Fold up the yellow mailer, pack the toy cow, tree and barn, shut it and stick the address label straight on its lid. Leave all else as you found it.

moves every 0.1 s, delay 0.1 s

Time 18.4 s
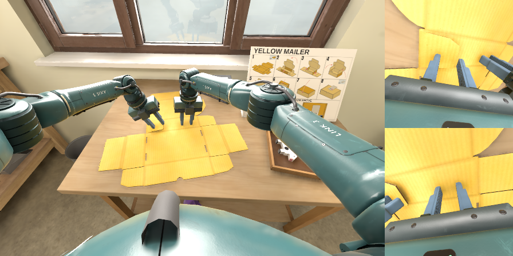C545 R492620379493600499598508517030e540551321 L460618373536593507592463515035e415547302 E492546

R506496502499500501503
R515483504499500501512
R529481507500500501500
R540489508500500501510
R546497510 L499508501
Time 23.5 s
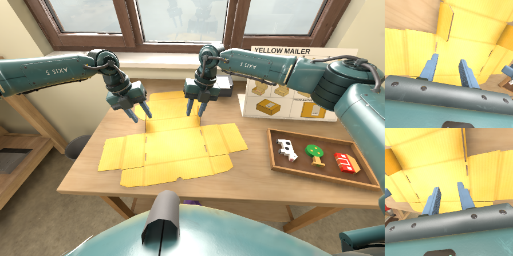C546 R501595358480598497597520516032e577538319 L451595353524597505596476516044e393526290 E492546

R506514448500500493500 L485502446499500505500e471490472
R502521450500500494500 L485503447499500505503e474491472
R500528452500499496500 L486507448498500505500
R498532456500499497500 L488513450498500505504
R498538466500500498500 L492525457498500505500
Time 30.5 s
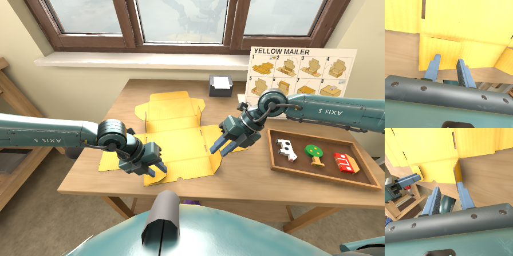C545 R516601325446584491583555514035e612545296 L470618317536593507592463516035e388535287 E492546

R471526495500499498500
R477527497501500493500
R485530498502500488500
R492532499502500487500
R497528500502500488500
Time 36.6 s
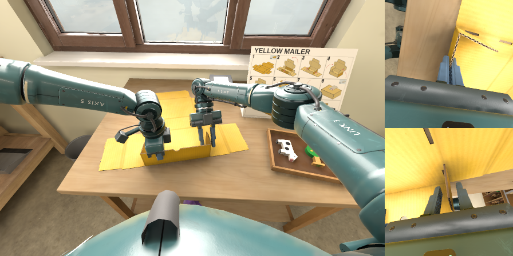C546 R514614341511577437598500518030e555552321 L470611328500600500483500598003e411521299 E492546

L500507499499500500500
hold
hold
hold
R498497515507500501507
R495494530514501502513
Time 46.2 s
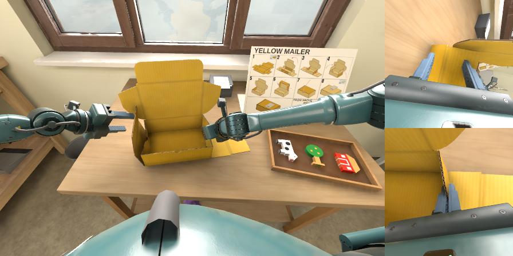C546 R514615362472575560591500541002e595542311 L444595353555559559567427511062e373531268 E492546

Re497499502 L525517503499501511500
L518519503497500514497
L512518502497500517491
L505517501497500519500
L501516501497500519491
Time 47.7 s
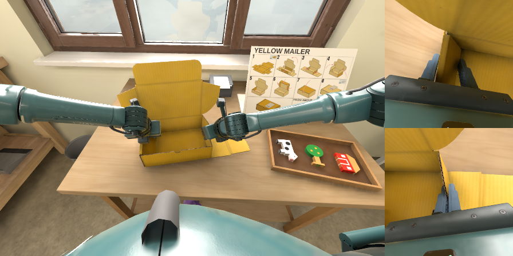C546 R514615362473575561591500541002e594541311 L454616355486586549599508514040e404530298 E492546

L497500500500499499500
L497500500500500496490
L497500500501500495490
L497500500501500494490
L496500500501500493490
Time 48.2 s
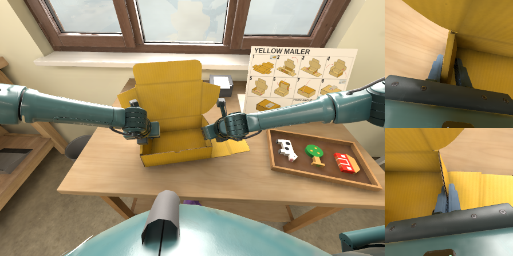C546 R514615362472575560591500542002e594541311 L452616354488586549599506514024e403530297 E492546

L496500500501500494490
L497500501500500497492
L499500501500500500494
L499500500499500502495
L500500500499501502495
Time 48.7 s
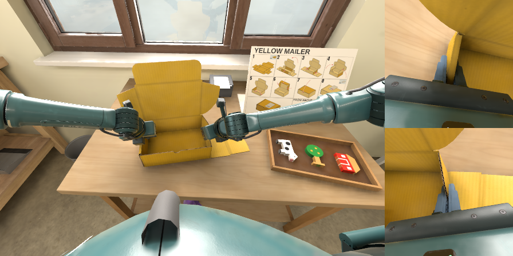C546 R514615362472575560591500542002e594541311 L451616354493586550599499515010e399530295 E492546

hold
hold
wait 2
L501505500500501499507
L501510500
L501514500
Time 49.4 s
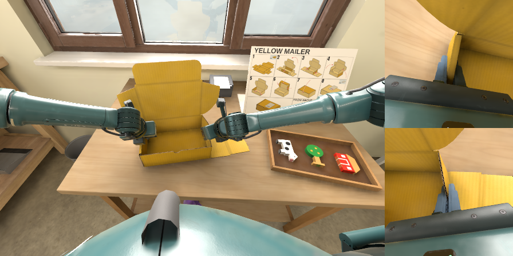C546 R514615362472575560591500542002e594541311 L451616355492586550599501515009e400531295 E492546

L500517499499501500510
L499515499499501501506
L497512499499500503500
L497512500500500503500
hold
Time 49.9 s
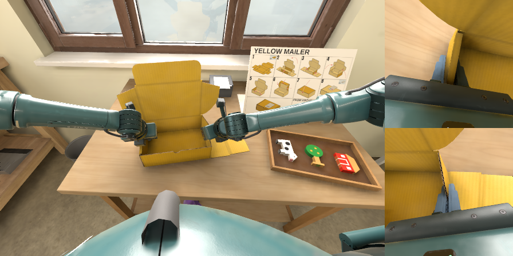C545 R514615362472575560591500542002e594541312 L451618355491587548599502515016e400532296 E492546

hold
hold
hold
R501506500499500500518 L499505499502499499484
R502503498 L499500498502498498500
R508487486 L500499498
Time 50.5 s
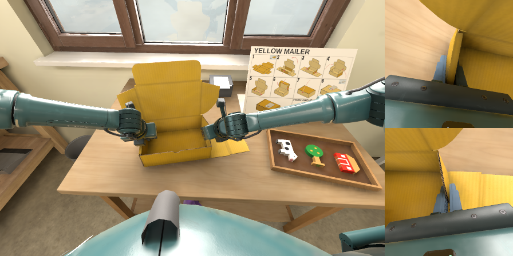C546 R514615362472575559591501542014e594541311 L451618354492588547599501515009e400531295 E492546

R515469474500500500504 L499499500503499500500
R519458473498503504500
R523462479494508509496
R526472494488513516500 L500501499501500498500
R529480506483518523496 L500501497502500495500
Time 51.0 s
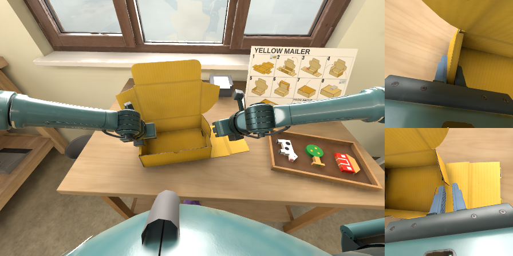C546 R524599351469577555594515532015e610534299 L451618353492587549599500516009e399531295 E492546

R530484513480520526500 L500501496502500492500
R529485513480520527500 L499501495502500491500
R529484514481521526500 L499501495502500490500
R529484514481521526495 L500500495503500490500
R529485514480520526500 L500500496503500492500
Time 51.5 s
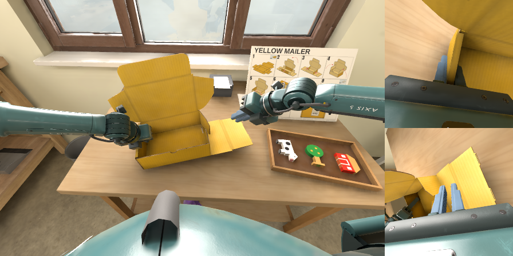C546 R540591357450575544578561485002e621534284 L450618351506586551597484516009e391534289 E492546

R530489514480519527495 L500500497502500494500
R532502513482517526500 L500501498
R531518512485514525500 L500501499501500498500
R521537508491508518500
R508547503497502510500
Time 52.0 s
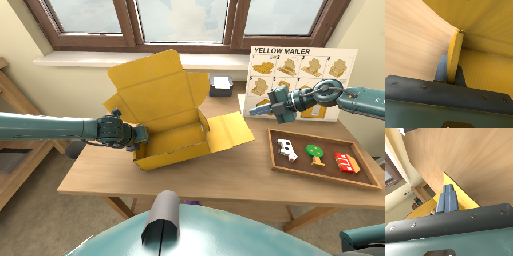C546 R554593363432562540540577450000e625538277 L450618350511585552596478516009e389535287 E492546

R499534500500500504500
R499514500e498502504 L500500500
hold
hold
hold
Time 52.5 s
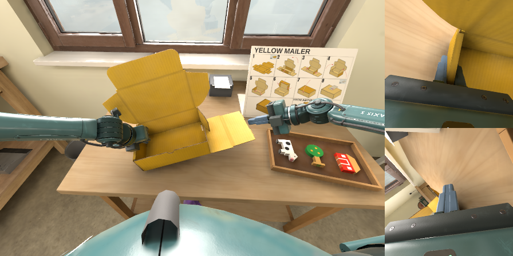C546 R555604363429558540536578449000e623542280 L450618349511585552596478516009e389535287 E492546

R484500497
R468499494501499500510
R463496494505495498509 L500501501500500503500
R470493495509492495516 L501500501500500506500
R474490495512490493500 L502500501500501509500e512493510
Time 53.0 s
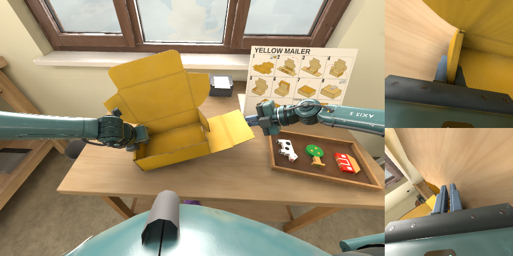C546 R543602362429558540541580457008e621541283 L449618349506586550597484517009e390534288 E492546

R474489494513489493522 L505500502500501508500
R476489496513489493500 L505500502500501508500
R478488498513489493534 L503500501500501508500
R478489498513488492500 L503500501501500506500
R476488499514488493535 L501501500500500505500
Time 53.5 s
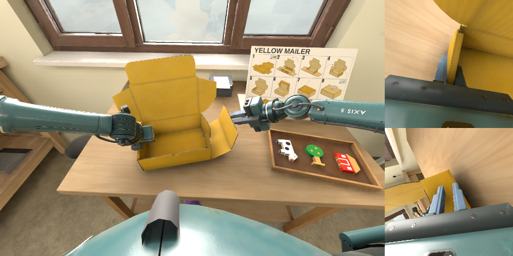C546 R532598360429558540556581482022e619539286 L451618350496587550599496516009e396532293 E492546

R474490499514489493500e490490516
R473494500513490493523e486487518 L500501500501501502500
R471497498510492493500e483484521
R471503496506495493513e480489522 L500501500
R472510496503498491500e481497521
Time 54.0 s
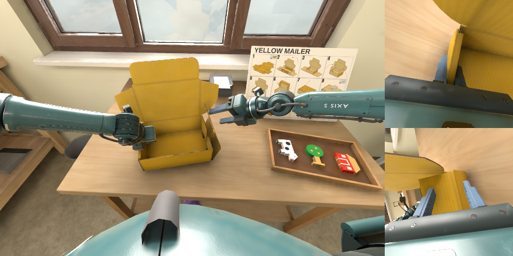C546 R517594359430559540568573511066e611532297 L451618350492587549599500516009e398531294 E492546

R475516496502499489497e481508520
R483518497502500486500
R490519498502500483491
R494516499503500482500
R497515499503500481492
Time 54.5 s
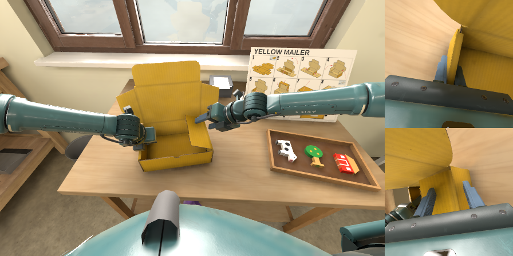C546 R509602358444572542582556513057e604536305 L451619350492587548599500516009e399532294 E492546

R499513499503500481500
R501512500503500481497
R500514500503500481500
R499516499503500480497e467495517
R499518499502500480500e466495516
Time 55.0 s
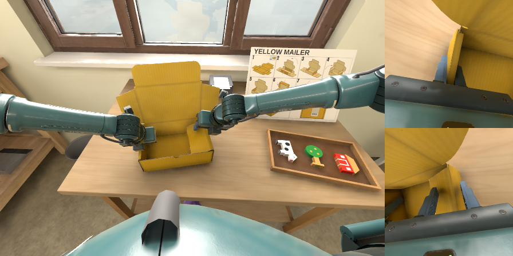C546 R508609358473584547596522516043e589533314 L451618349492588548599500516009e398531294 E492546

R500519500502500480500e464497515
R504517501503500479500
R507516501503500480496
R507511501502500486500
R504504501501500494490
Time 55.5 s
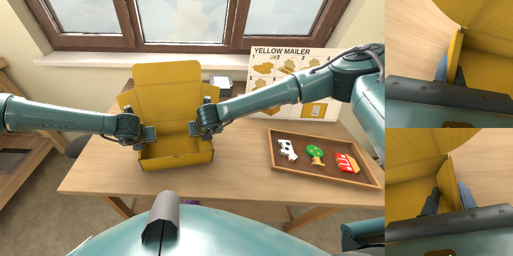C546 R509616358501586551598489516040e573532320 L451618350492587548599500516009e399531294 E492546

R503500501500500501500
R504499501499500504490
R504499501499500505490
R504499501499501506490
R504499501499501506490
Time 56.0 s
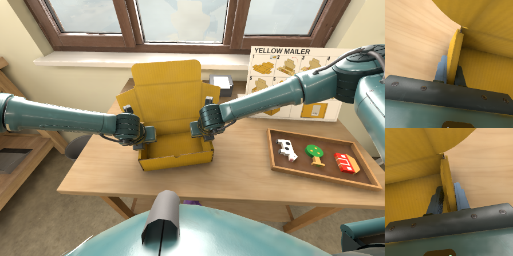C546 R510616358496586550599495516021e577532319 L451618350493587549599500515009e398531294 E492546

R504499501499500506491
R504499502499500504492
R503500501500500500494
R501500501500500498495
R501499500500500498495
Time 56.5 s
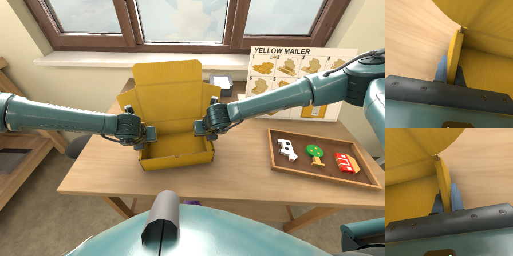C546 R511616359492586550599501516010e581533318 L452618350492587549599500516009e399531294 E492546

R501499500500500499495
hold
hold
R501505501499499501507 L497502501501500500507
R501509501 L497504501
R501513500500500501500 L498508501
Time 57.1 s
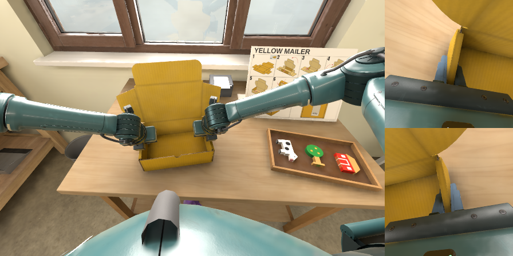C546 R511616359493587549599499516009e580533318 L452618350492587548599500516009e399531295 E492546

R501515500500500500510 L498510501502500501510
R502515500500500498506 L497512500501500502506
R503511501501500497500 L496512500500500504500
R503511501 L496512500
hold
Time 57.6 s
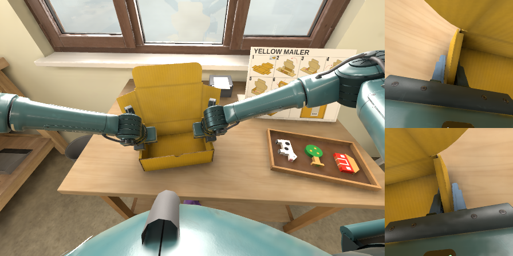C545 R512618359495587549599497516016e579534319 L451619350490587548599502516015e400532296 E492546

R502511501 L497511501502500501500
hold
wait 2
R501503500501499502510 L499504500502500499510
R501493497501499503500 L501494497502500498500
R503472487502500503500 L502476488503500498500
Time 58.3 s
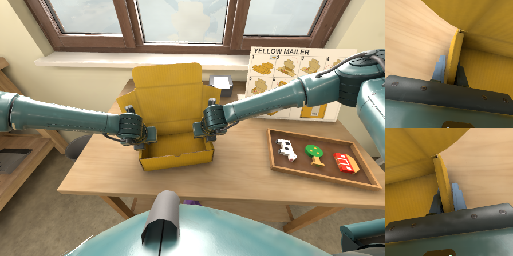C546 R512617358494588548599498516025e580533318 L451618349491588547599502516020e399531294 E492546

R504452476 L504459479
R509443470501500501500e522465486 L503451474
R517449470499500500508 L502453474499497499500e488468485
R535465478495502500500 L497460479495490494500
R552482487492503499507 L493467485491484488504
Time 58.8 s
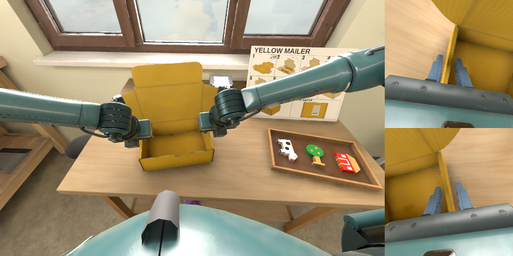C546 R518595345492587548599500516034e594519309 L453597338492587548598498519025e392518287 E492546

R562495494490504499500 L489475491488478484500
R565500496490504499507 L486479495486474482506
R566503496490504500500 L486482497485473481500
R565503497490504500507 L487483498485473480500
R566503498490504499500e530511457 L487483498485473480500
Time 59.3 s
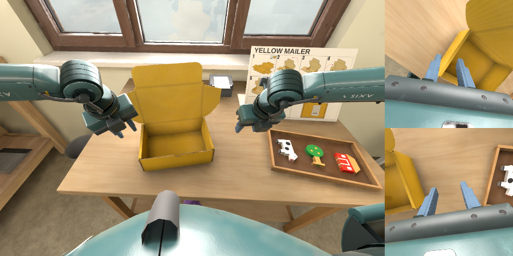C546 R547593342496594535600501509048e615523292 L447586334503596529581481555032e384517279 E492546

R565502498490504499506 L486483498486473480503
R565502498490504499500 L486482499486473480500e487503483
R565502497490504499507 L487481500486474481500
R565502497490504498500 L488480502486474481500
R566503497490504498507 L488479503486474479504
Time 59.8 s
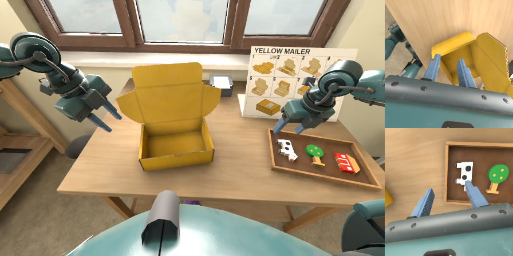C546 R581594341498598518600502502068e627530272 L440577334529595511537478590035e377520270 E492546

R565504498490504499500 L489475508486475478500
R561508498491504499500 L491471514487477477500
R545524499494503499500 L496464527490482475500
R526537499496502499500 L500458538494488474500
R510529500 L505455546498494476500
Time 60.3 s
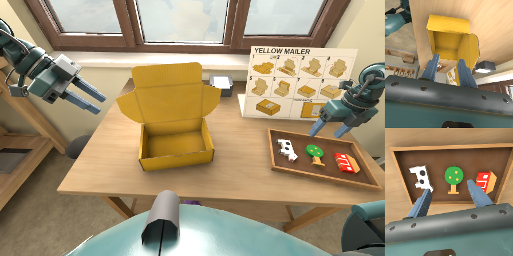C546 R611599339499600502600501495075e629534266 L435562340561579509490496599039e373523266 E492546

L507458546502498479500e521500532
R500501501 L506473530503500487500
L502489512
hold
hold
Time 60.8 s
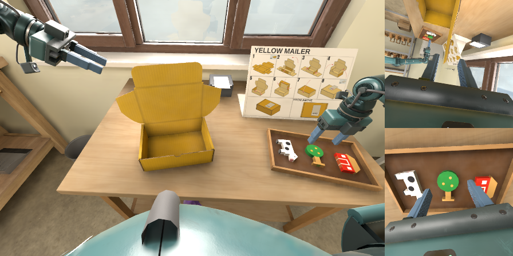C546 R614606339500600500600500495075e628534267 L437546357581558513485500599039e381524277 E492546

hold
hold
R498516498
R497531496500499500500
R498534496
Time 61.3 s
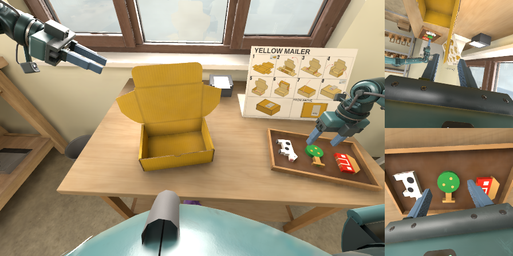C546 R613610338500600500600500495075e628534268 L437546357581558513484500599039e381524277 E492546

R499523499500500500469
R500512500
R500504500
hold
hold
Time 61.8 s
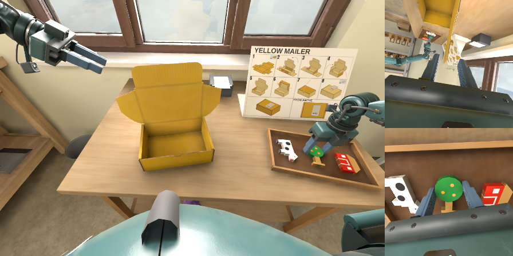C546 R613619338500600500600500495054e628535270 L437546357581558513484500599039e381524277 E492546

R500500500
R500499500
R500493500
R500482500
R499462500
R496444501500499500500
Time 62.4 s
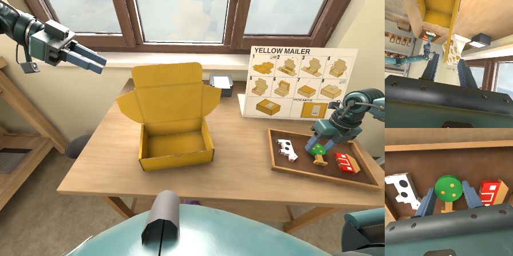C546 R613611338500600500600500495054e628535267 L437546357581558513484500599039e380524277 E492546

R482444503500498500500
R464455505500496500500
R447475508499495500500
R437490509499494500500
R432499510500493500500
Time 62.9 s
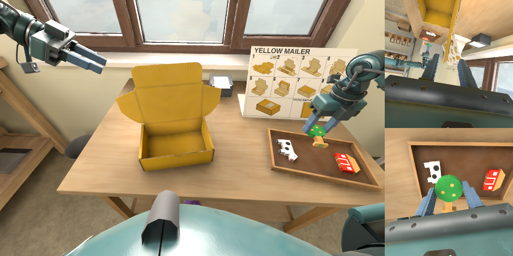C546 R596592340500600500600500501054e628532270 L437546357581558513484500599039e381524277 E492546

R432500510500493500500
R432499508500493501500e474486542
R432499507500493501500e471485540
R432499504500493501500
R433500500500493500500
